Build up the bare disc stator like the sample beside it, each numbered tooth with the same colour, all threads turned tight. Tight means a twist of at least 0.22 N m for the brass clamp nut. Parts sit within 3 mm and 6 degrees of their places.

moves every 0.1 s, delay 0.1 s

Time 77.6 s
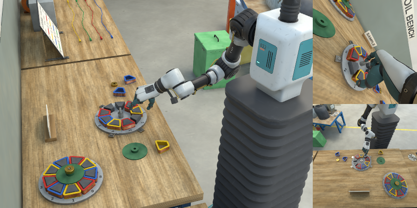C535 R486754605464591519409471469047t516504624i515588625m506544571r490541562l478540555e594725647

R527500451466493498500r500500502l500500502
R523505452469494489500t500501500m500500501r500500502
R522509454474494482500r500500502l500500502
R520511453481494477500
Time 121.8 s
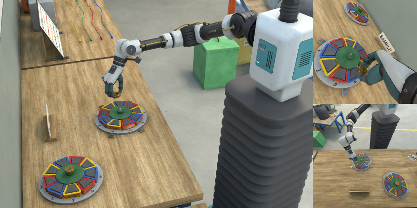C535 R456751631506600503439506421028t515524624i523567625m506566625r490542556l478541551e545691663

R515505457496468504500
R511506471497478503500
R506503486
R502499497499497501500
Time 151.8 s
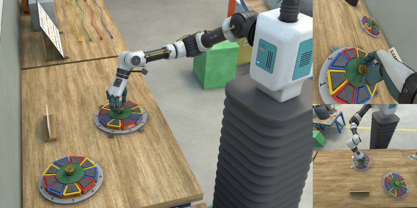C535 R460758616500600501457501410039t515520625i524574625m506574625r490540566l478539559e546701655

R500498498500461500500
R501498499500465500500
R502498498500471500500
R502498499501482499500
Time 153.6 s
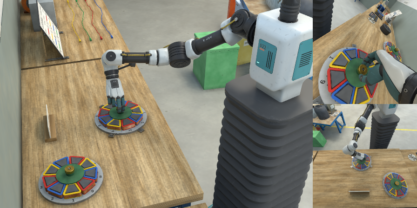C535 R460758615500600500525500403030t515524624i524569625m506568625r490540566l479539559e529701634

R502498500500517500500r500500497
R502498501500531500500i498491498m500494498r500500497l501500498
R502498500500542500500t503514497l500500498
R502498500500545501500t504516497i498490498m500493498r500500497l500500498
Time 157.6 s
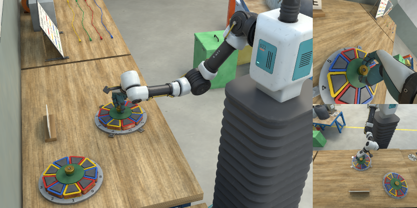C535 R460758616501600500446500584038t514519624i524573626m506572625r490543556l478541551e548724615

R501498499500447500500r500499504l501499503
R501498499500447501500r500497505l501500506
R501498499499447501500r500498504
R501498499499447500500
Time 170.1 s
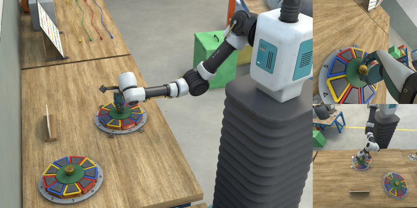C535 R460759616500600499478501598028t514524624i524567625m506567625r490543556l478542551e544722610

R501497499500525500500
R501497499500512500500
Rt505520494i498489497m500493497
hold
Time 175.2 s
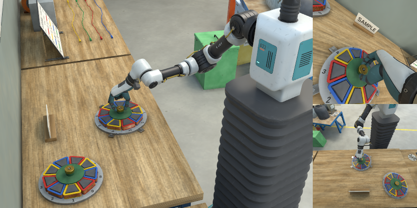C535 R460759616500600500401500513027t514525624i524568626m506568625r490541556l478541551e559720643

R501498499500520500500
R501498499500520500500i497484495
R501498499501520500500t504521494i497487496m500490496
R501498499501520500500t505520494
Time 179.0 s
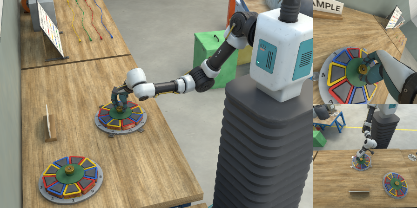C535 R461759616500600500432500573030t515525625i524569626m507569626r490540566l478539559e554726622

R501499499t503527491i498485496m499488495r500500497
Rt502521493i498488496m499490496l501501497
Rt503522493i498487496m500490496r500500497
Rr500500497l500500498
Ri498487497l500500498
Rr500500497l500500498
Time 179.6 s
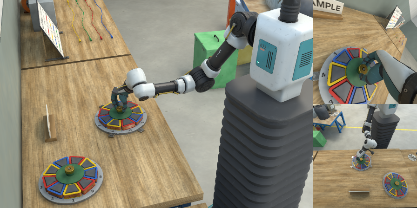C535 R461759616500600499432501573027t515526624i524569625m506568625r490540561l479540555e554726622

hold
Rr500501497l500501498
hold
R501498499501502500500
R501498499501503500500r499501498l500501498
R501498499500505500500t503523493i498486496m499489496
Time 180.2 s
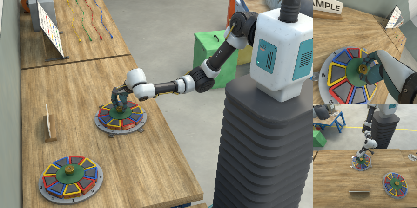C535 R461759616500600500433500574028t514526624i524569626m506568625r490541557l478541552e553726621

R501498500500507500500t504526492i498485496m499488496
R501498500500509500500t505529490i498483495m499486495r500502499
R501498500500510500500t506530489
R501498500500510500500i497483495
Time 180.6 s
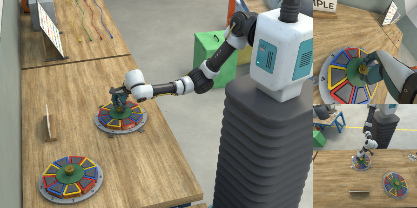C535 R461759616500600500440500580027t513526624i525568626m506567625r490542556l478542551e552726619

R501498500500509500500
R501498500500508500500
R501498500500506500500t509530489
R502498500500504500500
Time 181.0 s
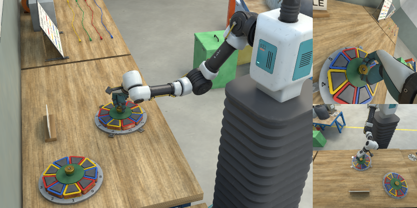C535 R460759616500600500450500586026t511526624i525567626m506567625r490543556l478542551e550725616

R502498500500504500500t511531489
R502498500500504500500
R502498500500504500500
R501498500500504500500
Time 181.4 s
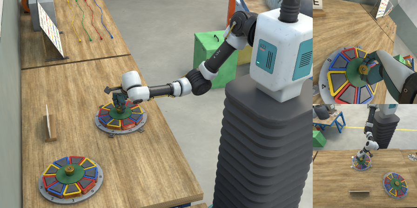C535 R460759616500600500454500589026t511526624i525567626m506567625r490543556l478542551e549725615

R501498500500504500500
R501498500501504500500t513531489i497483495
R501498500501504500500
R501498500500504500500
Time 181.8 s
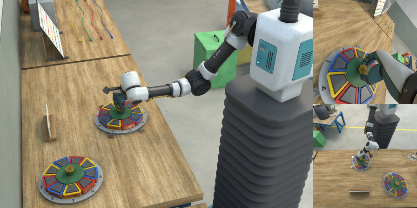C535 R461759616500600500458500591026t511526624i525567626m505567625r490543556l478542551e548724613

R501498500500504500500
R501498499500504500500
R501498499500504500500t514531488i496482494
R500498499500504500500
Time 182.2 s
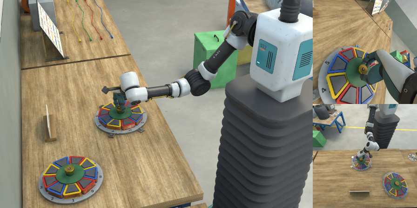C535 R461759616500600500462500593026t511526624i525567626m505566625r490543556l478542551e548724613

R501498499500504500500
R501498500500504500500
R501498499500500500500
Rt515531488
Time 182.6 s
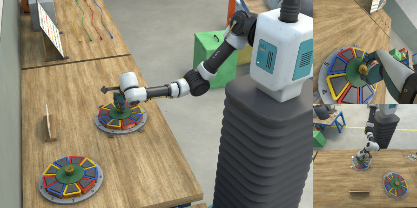C535 R461759616501600500465500594026t512526624i525568626m505567625r490543556l478542551e547724612

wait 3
Rt512525491i496484495m500490496
R501497499t505510498i498494499m500496499
Rt500499500i500501500m500501500
R501495499t500497500i500503500m500503500
R501492499t500495500i500505500m500504500
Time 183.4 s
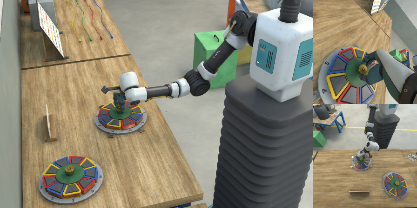C535 R461759616500600500464500593028t513525624i525569626m505568625r490543556l478542551e547724612

R501489500t501485499i500514499m500515499r500499502l500499501
R501487500t502483500i499516499m500519500r500498506l501498505
R501486500t502488500i499511499m501513500r500498505l500498504
R501489500m501504500r500499507l501498506
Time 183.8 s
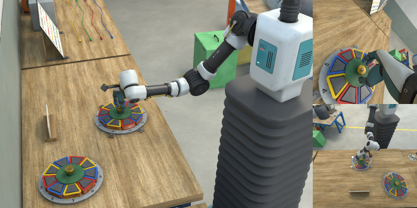C535 R461755615500600500464500593059t514510624i525584625m505584625r490542559l478540553e546723612

Ri499500500r500499505
Rm500499500r500499504l501500504
Rr500500502l500500502
Rr500500501
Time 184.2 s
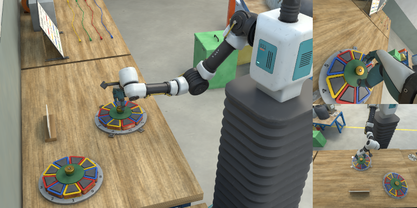C535 R461753616500600500464500593063t515508624i524585625m506585625r490540565l479539559e546723613

R504493499500500502500t500489500i500512500m500512500r500500501
R508483498500500505500t500487500i500511500m500513500
R515474499501500508500t500489500i500511500
R521471498501500512500
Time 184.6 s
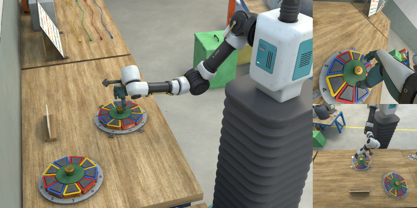C535 R462749615496600500464498593083t515497624i524595625m506596625r490540566l478539559e547724614

R526472498501500515500
R529472497501500517500
R530473497502500518500
R530475497502500518500
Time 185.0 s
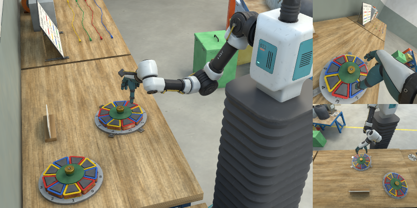C535 R473737615472596502466488593089t515495624i524598625m506598625r490540566l478539559e561729620

R524482498501500514500
R513490498500500508500
hold
hold
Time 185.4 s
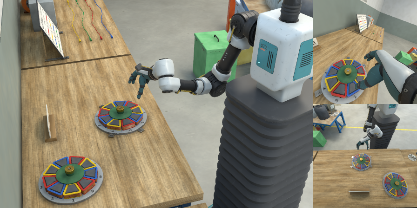C535 R479732614459591503468483593089t515495624i524598625m506598625r490540566l478539559e569732622

hold
hold
hold
hold
R500499498
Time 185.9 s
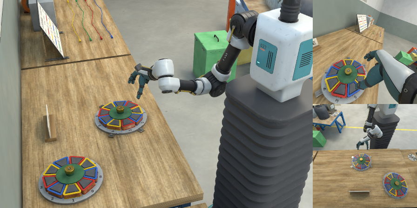C535 R478732614459591503468483593089t515495624i524598625m506598625r490540566l478539559e568732622

hold
hold
hold
hold
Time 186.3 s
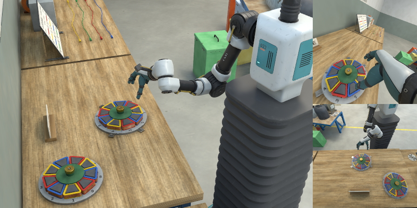C535 R478732614459591503468483593089t515495624i524598625m506598625r490540566l478539559e568732621

hold
hold
hold
hold
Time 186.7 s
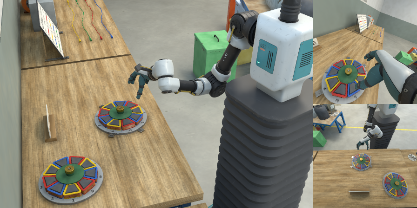C535 R478732614459591503468483593089t515495624i524598625m506598625r490540566l478539559e568732621

hold
hold
hold
hold
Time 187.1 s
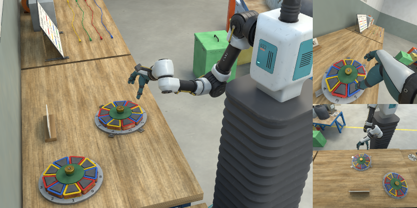C535 R478732614459591503468483593089t515495624i524598625m506598625r490540566l478539559e568732621

done
